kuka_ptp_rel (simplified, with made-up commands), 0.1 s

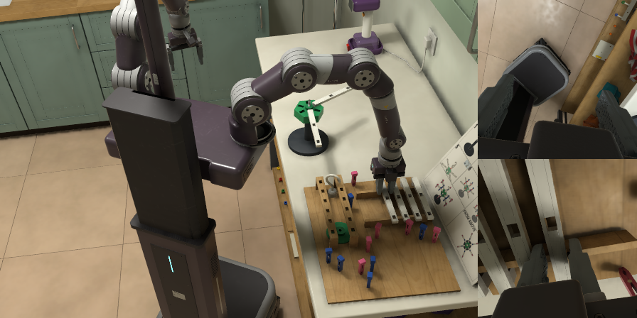R joints 62 56 27 79 0 18 90, 250 -551 51, 0 0 -100, -46 89 0, 27. L joints 5 19 18 110 0 33 35, 413 218 274, 0 0 -100, 64 -77 0, 94. Torso joints 826. Base. Camera -1031 -707 1363, 65 34 -68, 40 -91 -7

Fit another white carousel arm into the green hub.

R: PTP_REL {A1 -0.06, A2 0.33, A3 -0.18, A4 -0.35, A5 -0.07, A6 0.35, A7 0.12}
R: GRIP(0.0)
L: PTP_REL {A1 -0.07, A2 0.04, A3 -0.02, A4 -0.05, A5 -0.03, A6 0.04, A7 0.10}
